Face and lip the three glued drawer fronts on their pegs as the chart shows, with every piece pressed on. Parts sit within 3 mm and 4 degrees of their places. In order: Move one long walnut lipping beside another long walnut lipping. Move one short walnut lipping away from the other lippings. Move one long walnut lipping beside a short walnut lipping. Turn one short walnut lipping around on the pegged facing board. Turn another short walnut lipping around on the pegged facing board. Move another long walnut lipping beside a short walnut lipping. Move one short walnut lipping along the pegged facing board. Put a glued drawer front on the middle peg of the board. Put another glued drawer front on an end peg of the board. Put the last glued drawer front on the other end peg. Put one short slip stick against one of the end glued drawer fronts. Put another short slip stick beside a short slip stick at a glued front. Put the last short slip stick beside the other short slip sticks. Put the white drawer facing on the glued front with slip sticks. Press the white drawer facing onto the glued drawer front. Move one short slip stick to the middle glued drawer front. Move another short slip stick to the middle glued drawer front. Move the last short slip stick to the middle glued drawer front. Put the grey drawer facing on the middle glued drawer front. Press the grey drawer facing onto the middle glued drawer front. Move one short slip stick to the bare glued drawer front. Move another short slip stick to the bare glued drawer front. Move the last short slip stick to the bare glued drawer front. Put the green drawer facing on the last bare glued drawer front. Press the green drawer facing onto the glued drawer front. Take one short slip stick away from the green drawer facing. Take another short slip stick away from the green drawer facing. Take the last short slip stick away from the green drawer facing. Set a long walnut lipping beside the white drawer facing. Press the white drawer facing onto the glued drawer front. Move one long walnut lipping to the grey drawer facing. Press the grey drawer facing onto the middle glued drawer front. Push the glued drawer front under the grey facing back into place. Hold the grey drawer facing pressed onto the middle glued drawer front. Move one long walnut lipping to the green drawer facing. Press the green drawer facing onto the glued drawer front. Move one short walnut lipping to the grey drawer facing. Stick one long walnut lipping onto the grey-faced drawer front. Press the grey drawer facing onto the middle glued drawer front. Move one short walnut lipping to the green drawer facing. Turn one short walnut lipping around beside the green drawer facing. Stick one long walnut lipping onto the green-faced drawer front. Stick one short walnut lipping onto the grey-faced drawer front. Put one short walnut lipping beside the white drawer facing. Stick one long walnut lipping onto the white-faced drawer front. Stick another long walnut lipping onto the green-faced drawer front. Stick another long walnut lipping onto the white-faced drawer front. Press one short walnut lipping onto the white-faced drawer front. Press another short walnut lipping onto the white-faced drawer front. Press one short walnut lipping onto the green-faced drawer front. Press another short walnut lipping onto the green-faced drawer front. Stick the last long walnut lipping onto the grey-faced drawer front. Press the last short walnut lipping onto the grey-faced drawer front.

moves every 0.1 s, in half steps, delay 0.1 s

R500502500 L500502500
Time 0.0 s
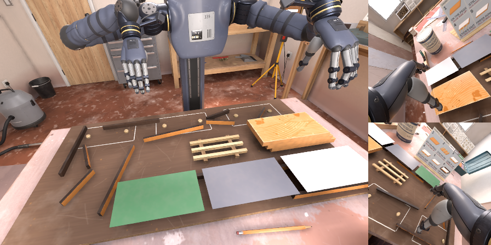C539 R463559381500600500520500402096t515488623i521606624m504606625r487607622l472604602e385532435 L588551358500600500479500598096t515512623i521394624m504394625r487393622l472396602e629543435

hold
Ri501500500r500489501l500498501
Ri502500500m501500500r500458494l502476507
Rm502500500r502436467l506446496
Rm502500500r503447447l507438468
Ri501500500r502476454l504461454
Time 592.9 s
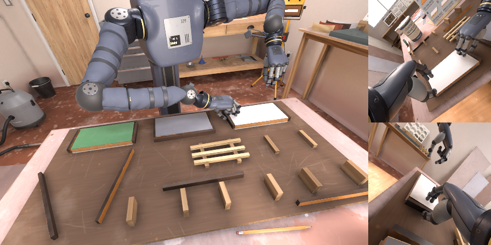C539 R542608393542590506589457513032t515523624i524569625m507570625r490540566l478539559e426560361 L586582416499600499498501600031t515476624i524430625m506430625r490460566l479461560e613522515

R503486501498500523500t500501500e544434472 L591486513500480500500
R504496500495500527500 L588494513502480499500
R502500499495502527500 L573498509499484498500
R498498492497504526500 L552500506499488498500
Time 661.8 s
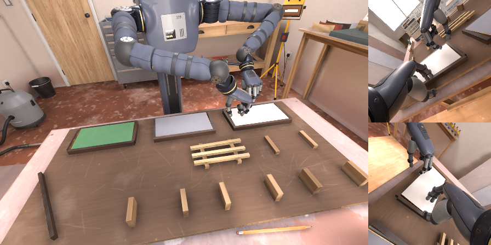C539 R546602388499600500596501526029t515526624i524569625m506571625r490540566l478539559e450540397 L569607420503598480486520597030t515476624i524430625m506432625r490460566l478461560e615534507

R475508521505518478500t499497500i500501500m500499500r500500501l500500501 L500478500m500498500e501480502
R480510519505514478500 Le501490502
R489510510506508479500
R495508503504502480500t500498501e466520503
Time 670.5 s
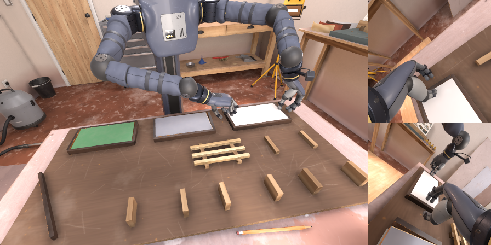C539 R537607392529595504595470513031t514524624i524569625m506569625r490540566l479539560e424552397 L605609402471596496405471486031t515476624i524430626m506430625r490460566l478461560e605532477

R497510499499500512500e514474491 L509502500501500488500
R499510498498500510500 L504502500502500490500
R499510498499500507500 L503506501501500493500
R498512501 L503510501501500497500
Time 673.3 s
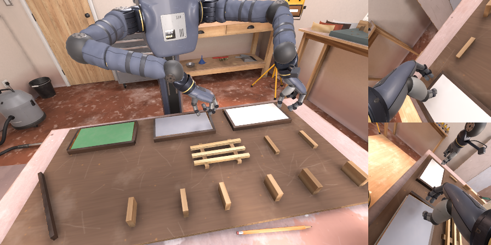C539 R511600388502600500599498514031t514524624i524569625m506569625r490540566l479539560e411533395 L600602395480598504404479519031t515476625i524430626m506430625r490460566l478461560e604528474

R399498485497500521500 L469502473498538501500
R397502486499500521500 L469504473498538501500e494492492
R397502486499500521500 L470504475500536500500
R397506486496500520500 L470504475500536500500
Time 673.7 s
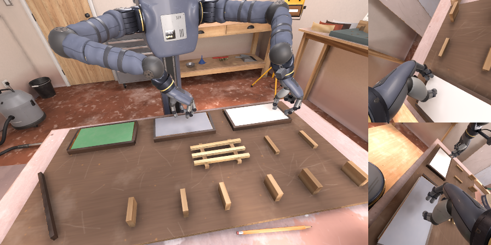C539 R488599385486599498598514514031t514524624i524569625m506569625r490540566l479539560e397528399 L593602390481598510413479545031t515476625i524430626m506430625r490460566l478461560e602528472

R397510486496500520500 L468506476498536501500
R399510485499500521500 L467504474498536501500
R400514486499500521500 L470506475500536500500
R400518486498500519500 L470508475500536500500
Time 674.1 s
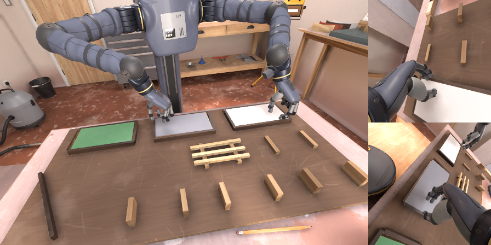C539 R465600381472596496595528513031t514524624i524569625m506569625r490540566l479539560e385526405 L586603384485598515429479567031t515476625i524430626m506430625r490460566l478461560e600529469

R406520486498500519500 L469510473498536501500
R426522489499500516500e474494519 L470510475498536501500e493504495
R450520493499500512500e484494512 L471510476500534500500e486500480
R476512496 L480504481500524500500
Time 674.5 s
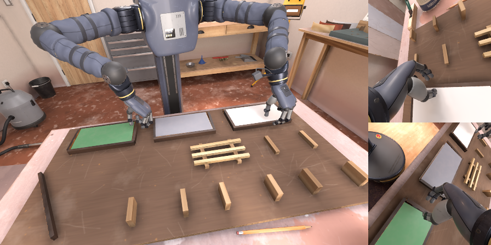C539 R444604379460592494591540513031t514524624i524569625m506569625r490540566l479539560e377526411 L579604379489598518450479584031t515476625i524430626m506430625r490460566l478461560e598531465

L488494490500514500500
R500502500 L496474495
L500462500
L501472502
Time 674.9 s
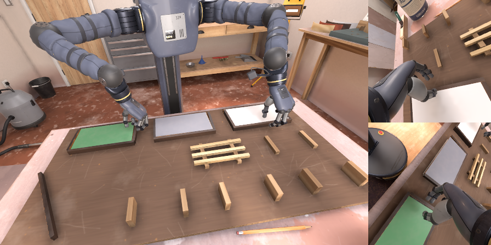C539 R441605378458591494590542513031t514524624i524569625m506569625r490540566l479539560e376526412 L576602376492598519461479590031t515476625i524430626m506430625r490460566l478461560e596530463

L500490500
hold
hold
hold
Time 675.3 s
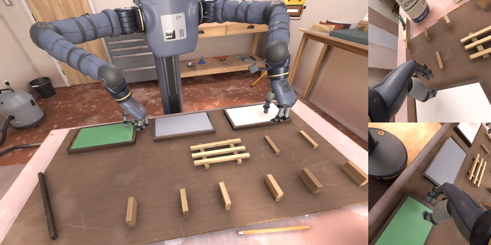C539 R441605378458591494590542513031t514524624i524569625m506569625r490540566l479539560e376526412 L576598376492598519461479590031t515476625i524430626m506430625r490460566l478461560e597528464

R503516501
R503530501498500501500
R500530500 L500502500500502500500
R497520499
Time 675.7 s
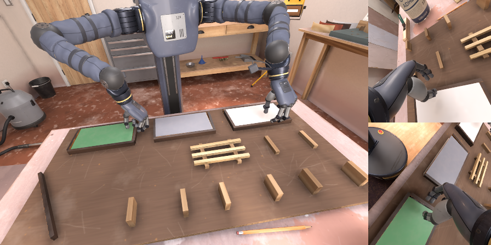C539 R441608378458590494589543513031t514524624i524569625m506569625r490540566l479539560e376527411 L576598376492598519461479590031t515476625i524430626m506430625r490460566l478461560e597528464

R494510501
R488504499 L503502501
R488502497
R488502499
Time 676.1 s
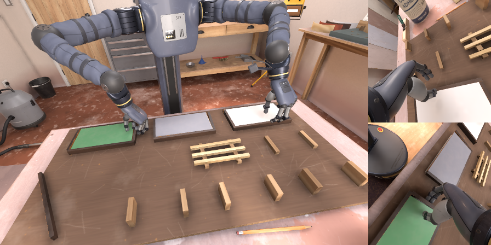C539 R440610378458590493589543513031t514524624i524569625m506569625r490540566l479539560e376528412 L576598376492598519462479590031t515476625i524430626m506430625r490460566l478461560e597528464

R493502499501500502500
hold
Ri500499500
Rm501499500
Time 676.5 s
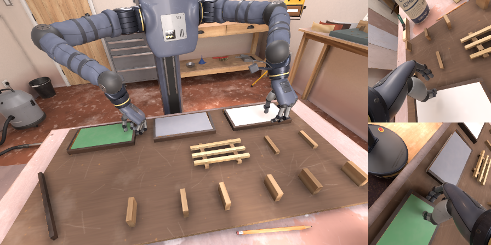C539 R438610378457590494589543513032t514524624i524571625m506571625r490540566l479539560e375528412 L577598376492598519462479590031t515476625i524430626m506430625r490460566l478461560e597528464

Ri500498500
Rm501498500
R500502500m500498500 L500506500
R508500503 L497518499
R517498503500500500500i500498500 L497530499
R519498502500500496500 L497538499
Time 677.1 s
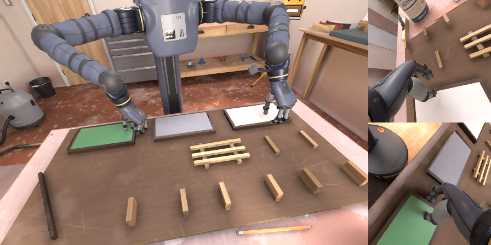C539 R439610378457590494589543513031t514524624i524569625m507570626r490540566l479539560e375528412 L576600376492598519462479590031t515476625i524430626m506430625r490460566l478461560e596529463

R514498502500500491500i500501500 L500540500
R510498502501500488500i500501500m500501500 L500534500e496508495
R507498501502500486500 L498526501e497500499
R507500501502500486500 L498518501
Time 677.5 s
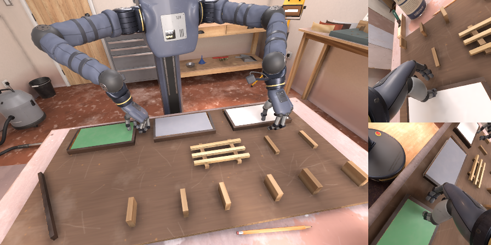C539 R443609378464593494592537513031t514524624i524570625m507570625r490540566l479539560e375528412 L576607376492598520462479590031t515476625i524430626m506430625r490460566l478461560e595532462

R507500501503500488500 L500514500
R507500501503500488500 L501510497
R507500501500502487500 L502506495498500501500
R507500501501500488500 L502506495
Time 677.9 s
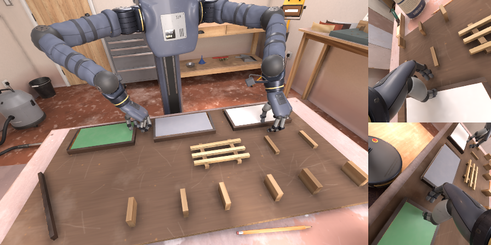C539 R444609379473596496595527513031t514524624i524570625m507570626r490540566l479539560e373529414 L576609376492598519462479590032t515478625i524430626m506430625r490460566l478461560e595533462

R507502501502500490500 L502506495
R504506500502500495500 Lt501497500
R502510499501500497500 Lt501497499
R504510500 Lt501496499
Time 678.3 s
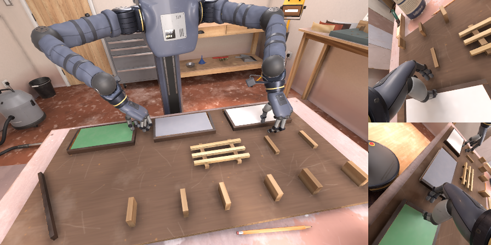C539 R446609379479598497597521513031t514524624i524570625m507570626r490540566l479539560e372530415 L576609375492598519462479590033t514479625i524430626m506430625r490460566l478461560e594534461

R506506499
R507504501 Lt501496500
R507504501t501501500
hold
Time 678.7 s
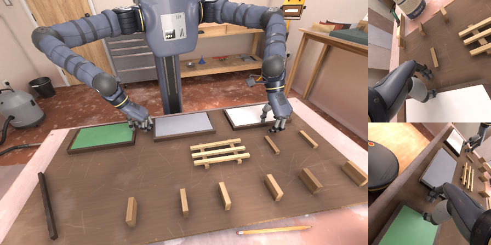C539 R447609379479598497597521513033t515523624i524570625m507570626r490540566l479539560e372530415 L576609375492598519462479590032t515477625i524430626m506430625r490460566l478461560e594534461

L502506499t501496499
Rt501502501
Lt501496499
Rt501503500
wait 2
R502498499 L502498499
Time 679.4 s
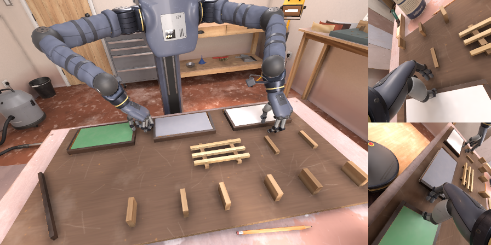C539 R447609379479598497597521513033t515523625i524570625m507570626r490540566l479539560e373530415 L576609375492598519462479590030t515476624i524430626m506430625r490460566l478461560e594534461

R502490499t501503500 L502488499
R502476499499500498500t500501500 L502476499t500500501
R503468501500500496500t500499500 L501470502t500502501
R510478502502500486500 L501478502
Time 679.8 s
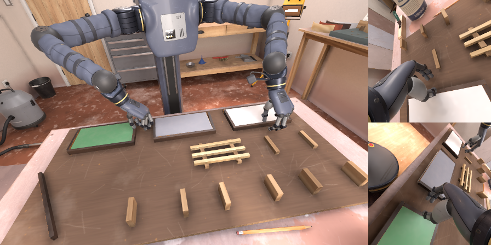C539 R447606379480598497597520513030t515525625i524570625m507570626r490540566l479539560e372530415 L576605374492598519462479590028t515474624i524430626m506430625r490460566l478461560e595532462

R517494503504500476500 Lt500502500
R521504503506500471500
R521508501505498469500
R519510502505498469500 L500502500
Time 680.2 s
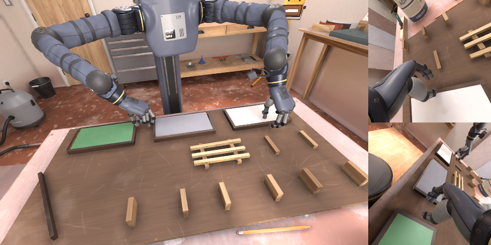C539 R452604380498600500599502514031t515524625i524570625m507570626r490540566l479539560e370531418 L576603375492598519462480590031t515476625i524430626m506430625r490460566l478461560e595531462

R517512503504500471500
R512518501502500477500
R504520500503500483500e497506504
R502516499502500490500
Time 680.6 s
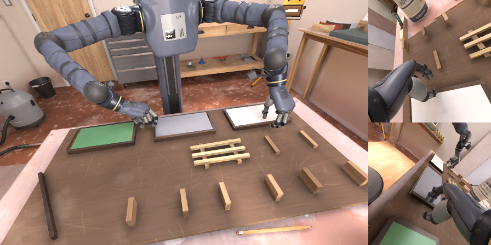C539 R455607380519598503597481514031t515524625i524570625m507570626r490540566l479539560e368535419 L576603375492598519462480590031t515476624i524430626m506430625r490460566l478461560e595531462

hold
hold
hold
R498506501
R498510501502502499500
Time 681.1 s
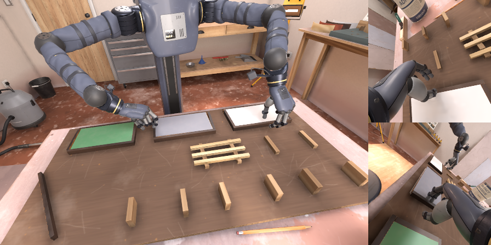C539 R455608380520598503597480514031t515524625i524570625m507570626r490540566l479539560e368535419 L576603375492598519462480590031t515476624i524430626m506430625r490460566l478461560e595531462

R497510499
R496506500
R496504500
R496502500
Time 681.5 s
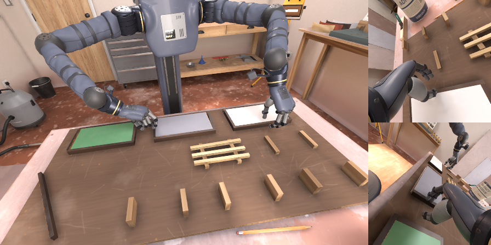C539 R455609380521598503597479513031t515524625i524570625m507571626r490540566l479539560e368536420 L576603375492598519462480590031t515476624i524430626m506430625r490460566l478461560e595531462

R497502499m499499500
hold
hold
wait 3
R500494500
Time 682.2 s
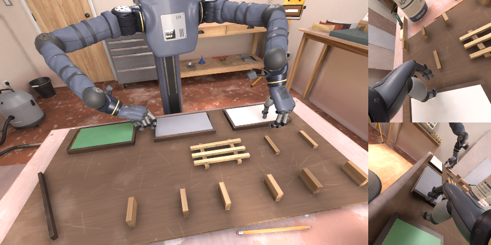C539 R454609380521598503597479513031t515524624i524570625m506570626r490540566l479539560e368536420 L576603375492598519462480590031t515476624i524430626m506430625r490460566l478461560e595531462

R500484500
R502474499499500503500
R502470499498502505500
R504480494499512507500
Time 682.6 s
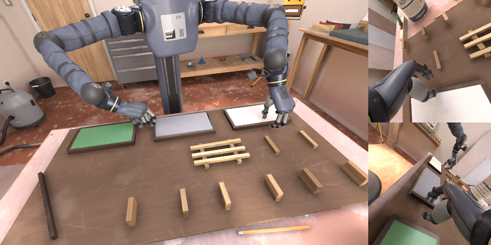C539 R454604380519598503597480513031t515524624i524570625m506570626r490540566l479539560e367535421 L576603375492598519462480590031t515476624i524430626m506430625r490460566l478461560e595531462

R505492487499524507500
R505496482499534503500
R505498482500538500500
R505498482500538500500
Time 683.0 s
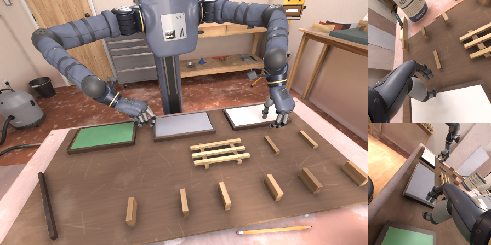C539 R455602376516599499598484490031t515524624i524570625m506570626r490540566l479539560e365532423 L576603375492598519462480590031t515476624i524430626m506430625r490460566l478461560e595531462

R505498482500536500500
R505500482500538500500
R506502481500538500500
R505502482500538500500e504484494
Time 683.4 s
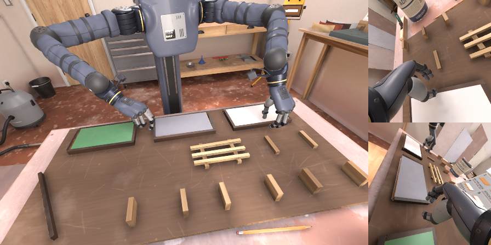C539 R456601373515599495593484466031t515524624i524570625m506570626r490540566l479539560e364531423 L576603375492598519462480590031t515476624i524430626m506430625r490460566l478461560e595531462

R499502485500538500500e500486500
R488502495500538500500e491500513
R474506506500538500500
R453506518500538500500
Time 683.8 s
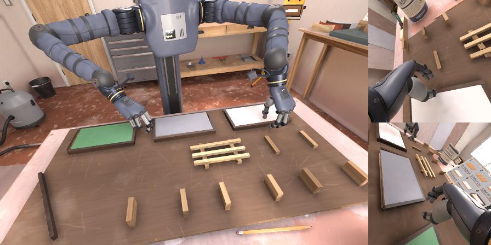C539 R454602371513599491580484442031t515524624i524570625m506570626r490540566l479539560e364529424 L576603375492598519462479590031t515476624i524430626m506430625r490460566l478461560e595531462

R437504531500538500500
R428504540498538501500
R424506544498538501500
R421508543500538500500
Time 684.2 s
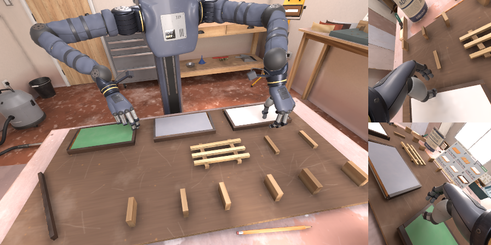C539 R437602379509599487557484420031t515524624i524570625m506570626r490540566l479539560e354529440 L576603375492598519462480590031t515476624i524430626m506430625r490460566l478461560e595531462

R419510544500538500500
R420512546500538500500
R422512545501538502500e476490578
R424512544503536501500
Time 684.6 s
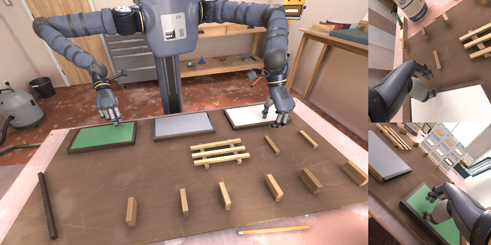C539 R419604388505599484532484407031t515524624i524570625m506570626r490540566l479539560e348525457 L576603375492598519462480590031t515476624i524430626m506430625r490460566l478461560e595531462

R429512541500534500500
R448516530496524500500
R473516518491514500500
R490512507493506499500
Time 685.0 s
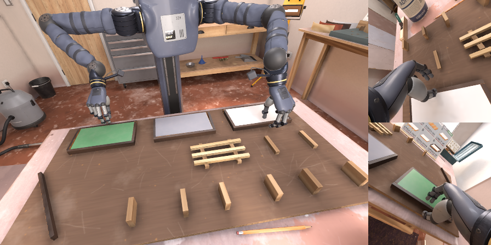C539 R408606395503598481515481403031t515524624i524570625m506570626r490540566l479539560e346524467 L576603375492598519462480590031t515476624i524430626m506430625r490460566l478461560e595531462

hold
R500504500
hold
hold
R501508502
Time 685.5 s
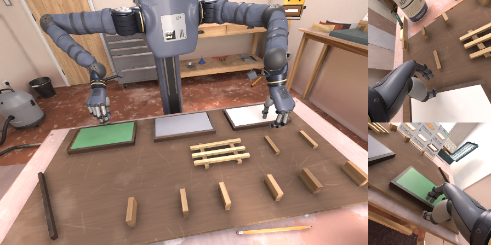C539 R407607395503598479513479403031t515524624i524570625m506570626r490540566l479539560e346524469 L576603375492598519462480590031t515476624i524430626m506430625r490460566l478461560e595531462

R503512501
R502514499
R501514502
R502510504
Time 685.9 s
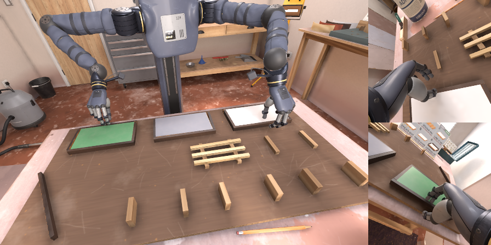C539 R407609395503598479513479403031t515524624i524570625m506570625r490540566l479539560e346525468 L576603375492598519462480590031t515476624i524430626m506430625r490460566l478461560e595531462

R501508506m501500500
R502508508
R502508508503500501500
R501508506
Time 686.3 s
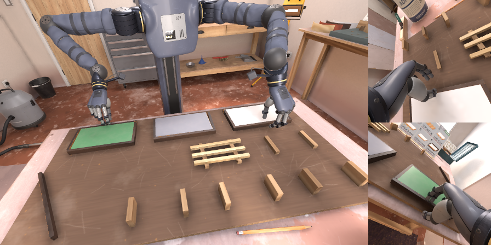C539 R407609396503598479513478403032t515524624i524570625m507572625r490540566l479539560e346525468 L576603375492598519462480590031t515476624i524430626m506430625r490460566l478461560e595531462

Rm500497500
hold
Rm500496500
hold
Rm500495499
hold
Rm500495499
hold
R502500504m499496500
R502492504
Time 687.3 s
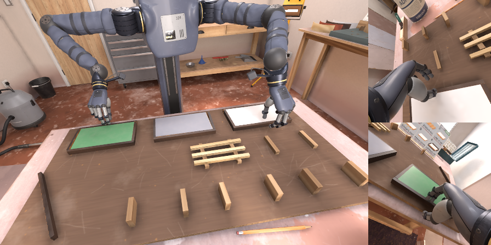C539 R407609396502598479513479403031t515524624i524570625m507570625r490540566l479539560e346525468 L576603375492598519462480590031t515476624i524430626m506430625r490460566l478461560e595531462

R501478502504500500500m500499500
R499470498507502501500m500502500
R496478493510510502500m500503500
R490490485514520502500
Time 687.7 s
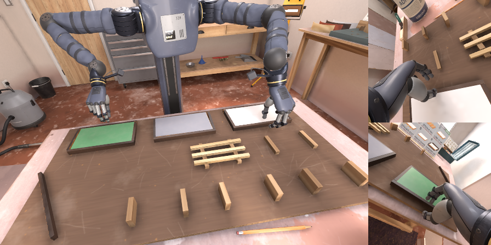C539 R407605396502598482513482402030t515524624i524570625m506567625r490540566l479539560e346523470 L576603375492598519462480590031t515476624i524430626m506430625r490460566l478461560e595531462

R485498478515528499500
R482500477513532500500
R481498478513534500500
R481496478513534498500
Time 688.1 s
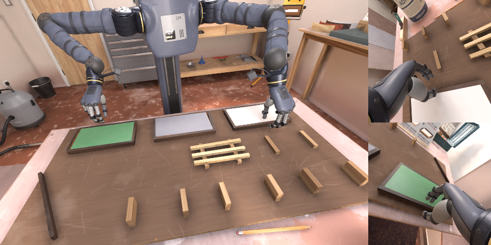C539 R404603393500600492494492400031t515524624i524570625m506569625r490540566l479539560e346523465 L576603375492598519462480590031t515476624i524430626m506430625r490460566l478461560e595531462

R481496478513534498500
R481498478513534498500
R481500478512534497500
R480500477511534495500
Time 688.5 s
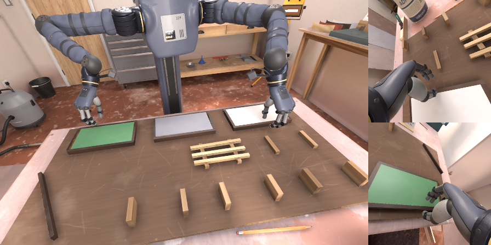C539 R399602388501600503465503406031t515524624i524570625m506570625r490540566l479539560e348525457 L576603375492598519462480590031t515476624i524430626m506430625r490460566l478461560e595531462

R478502477513534494500
R479502479513532494500
R479502479511534495500
R479502479510534493500
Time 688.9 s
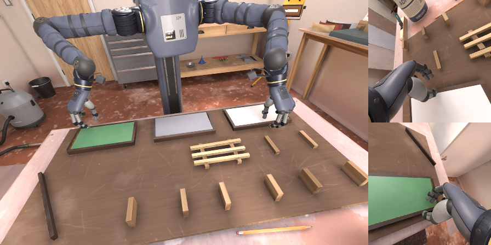C539 R395602384507599510446513417031t515524624i524570625m506570625r490540566l479539560e349526453 L576603375492598519462480590031t515476624i524430626m506430625r490460566l478461560e595531462

R479502479509534491500
R479502479509534491500
R477502480509534491500
R479504479509532491500
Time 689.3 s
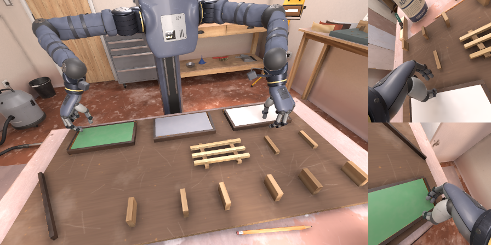C539 R390602380517598515427522435031t515524624i524570625m506570625r490540566l479539560e350527448 L576603375492598519462480590031t515476624i524430626m506430625r490460566l478461560e595531462

R477506480506532490500
R477506480505534488500
R477506480505534488500
R477508480505534488500
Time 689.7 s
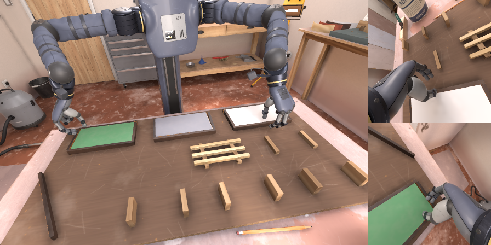C539 R385602375530594514415533460031t515524624i524570625m506570625r490540566l479539560e352527445 L576603375492598519462480590031t515476624i524430626m506430625r490460566l478461560e595531462

R478508482504534489500
R480508483504530489500
R485510487503524492500
R489512492500516496500
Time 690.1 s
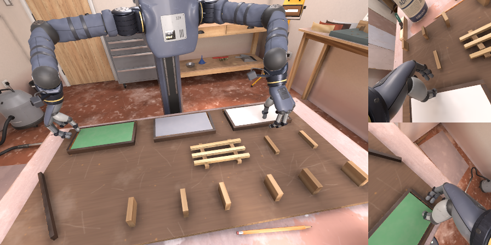C539 R381604371540591509411541480031t515524624i524570625m506570625r490540566l479539560e352528443 L576603375492598519462480590031t515476624i524430626m506430625r490460566l478461560e595531462

R496510495499508498500
R499504498499504498500
hold
hold
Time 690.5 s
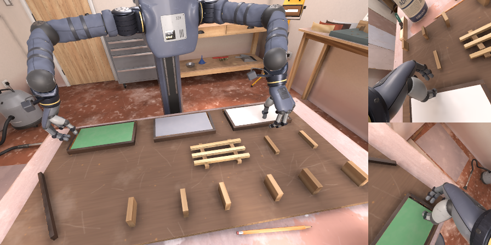C539 R380605370543590506411543487031t515524624i524570625m506570625r490540566l479539560e353528442 L576603375492598519462480590031t515476624i524430626m506430625r490460566l478461560e595531462

hold
R500516500
R502530499501500502500
R506526499
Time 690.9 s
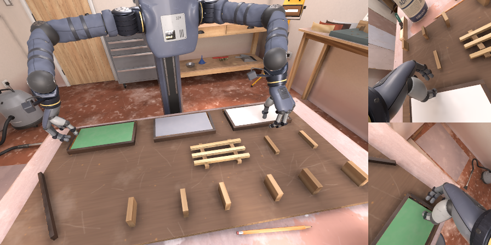C539 R379607370543590506411543488031t515524624i524570625m506570625r490540566l479539560e353528442 L576603375492598519462480590031t515476624i524430626m506430625r490460566l478461560e595531462

R509516500
R510506502
R512502503
R514502502
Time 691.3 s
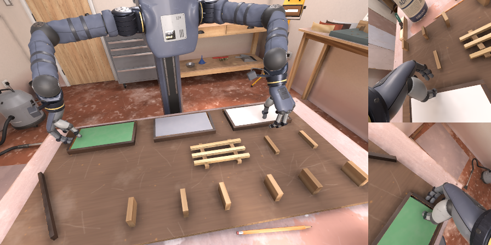C539 R381610370542590506410543488031t515524624i524570625m506570625r490540566l479539560e354529440 L576603375492598519462480590031t515476624i524430626m506430625r490460566l478461560e595531462

R513502500
R509502500
hold
hold
